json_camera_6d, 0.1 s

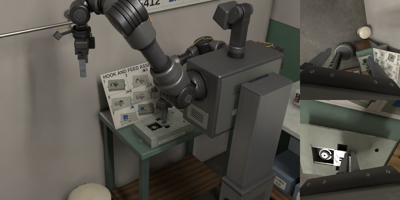R 77 91 1990, -2 85 52, 54 -43 73, 8. L -246 -125 1405, -2 86 51, -9 -51 85, 110. Base. Camera 1169, 2 -86 -52
{"right": {"position": [0.077, 0.091, 1.990], "rotation": [-0.844, -0.291, 0.451, 0.536, -0.429, 0.727], "gripper": 0.008}, "left": {"position": [-0.246, -0.125, 1.405], "rotation": [-0.996, 0.034, -0.086, -0.091, -0.512, 0.854], "gripper": 0.110}, "base": [0.000, 0.000, 0.000]}

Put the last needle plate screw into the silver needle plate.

{"right": {"position": [0.076, 0.092, 1.992], "rotation": [-0.720, -0.370, 0.587, 0.694, -0.364, 0.621], "gripper": 0.006}, "left": {"position": [-0.247, -0.125, 1.405], "rotation": [-0.996, 0.034, -0.086, -0.091, -0.512, 0.854], "gripper": 0.110}, "base": [0.000, 0.000, 0.000]}
